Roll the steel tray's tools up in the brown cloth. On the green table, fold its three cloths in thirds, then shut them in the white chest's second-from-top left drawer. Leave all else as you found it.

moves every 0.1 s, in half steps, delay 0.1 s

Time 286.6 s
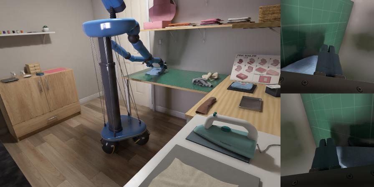C521 R590635844551561560460579453002e520574743 L542635884551562560540421547002e455575799

hold
hold
R500500500
hold
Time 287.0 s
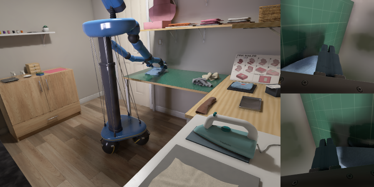C521 R590635844551561560460579453002e520574744 L542635884551562560540421547002e455575799

R500500500500500500528 L500500500500500500528
hold
hold
hold
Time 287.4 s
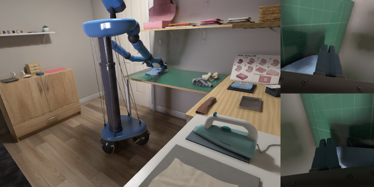C521 R590635844551561560460579453002e520574744 L542636884551562560540421547008e455575799

L500498500
hold
hold
hold
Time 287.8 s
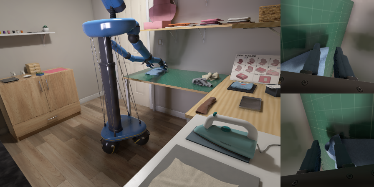C521 R590635844551561560460579453030e520574744 L542635884551562560540421547030e455575799

R506496489498500501500 L488496505
R519488473497500503500 L471488515498500501500
R527482461497500503500 L458484518497500503500
R523482454497500503500 L452480515497500503500
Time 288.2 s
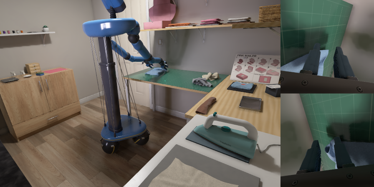C521 R592634841551563559460578452030e521576741 L539635886551562559540422548030e452577799

R511484448494500505500 L451484498492500507500
R496486440486500512500 L449486475486500512500
R484486435482500516500 L449488457482500516500
R477488430482500516500 L447490448482500516500
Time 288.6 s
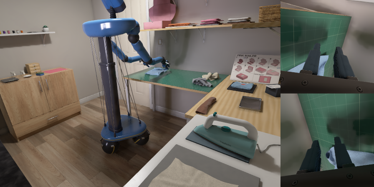C521 R594630828546570554454571446030e519585731 L527631884547570554545429554030e443586795

R473490428482500516500 L446490444482500516500
R471488427480500517500 L445490442480500517500
R471490427480500517500 L446490441480500517500
R473494428479500515500 L449492438480500517500
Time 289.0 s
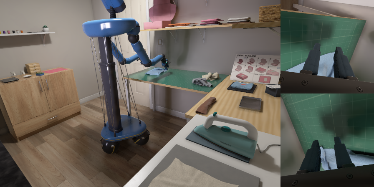C521 R588628812537582544447557437030e517591724 L515628871538582543553443562030e437592789

R473498428479502515500 L454496434480500517500
R473504431480502517500 L459504427480500517500
R474510433480500517503 L463512421479500518503
R474512433480500517500 L466514418480500520500
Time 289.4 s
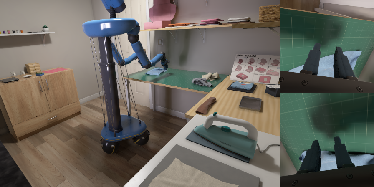C521 R583627798528590532441543431030e515593720 L506628858528590532559457569030e435595785

R474514433480500517504 L466514418482498518505
R474516433479500518500 L468514417480498517500
R475514434479502515506 L468516417480500517500
R474512436479502515500 L468516417480500517500
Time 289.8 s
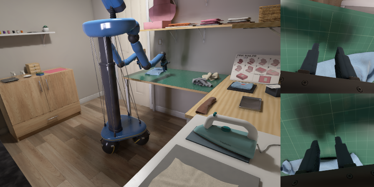C521 R576631782514598517437522426036e514596716 L498631838514598517563478574035e431599778

R480510449485500513500 L474510436485500513500
R490504477492500507500 L487506469492500507500
hold
hold
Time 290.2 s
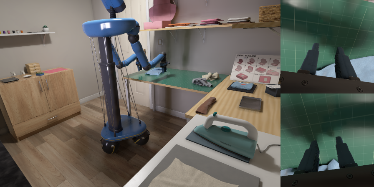C521 R572632773507599508435511424036e514596714 L494633827507599509565489575035e430600775

L501500502
hold
hold
R499498498 L502496499
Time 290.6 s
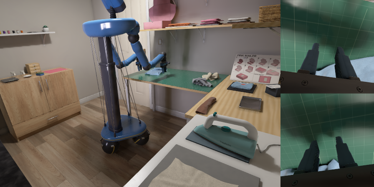C521 R573633773507599508435510424036e514596714 L494633827507599508565489576035e430600776

hold
hold
hold
R483504514498488501500 L519504479498500501500
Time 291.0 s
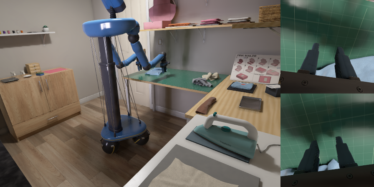C521 R572632773507599508435510424036e514596714 L494632827507599508565489576035e430600776

R467508529498476501497 L540508458497500503497
R462508533497470503500 L549508450497500503500
R462508533497470503500 L549510450
R462508535498472501500 L549510450497500500500
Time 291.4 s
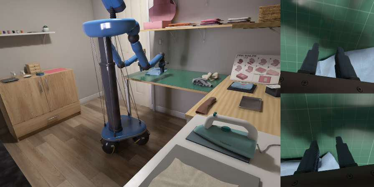C521 R566634779504600507450508414036e513596716 L502634819505600507565492576033e434599774

R461510534498472501494 L549508450496500501496
R462510533496472501500 L548508451497500503500
R465508530496474501500 L545508454497500503500
R477504520498484501500 L528504471
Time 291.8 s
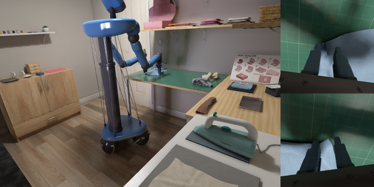C521 R556636787502600504471505404030e510595721 L514637806503600504565495576028e442596772

hold
hold
hold
hold
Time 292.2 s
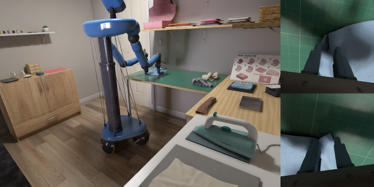C521 R555637788502600505474505404030e510595721 L515637805503600504565495576028e442596771

hold
hold
L498500501
hold
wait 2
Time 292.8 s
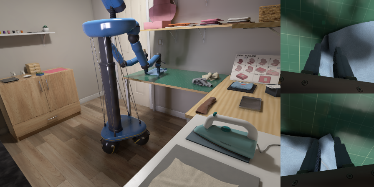C521 R555637788502600505473505404030e510595721 L515637805503600504565495576028e442596772

R500510500500498500500 L499508498500504500500
R502518499498496501500 L495518497498506501500
R500522497496496501500 L493522498497508503500
R499520498497496500500 L494522500497508503500
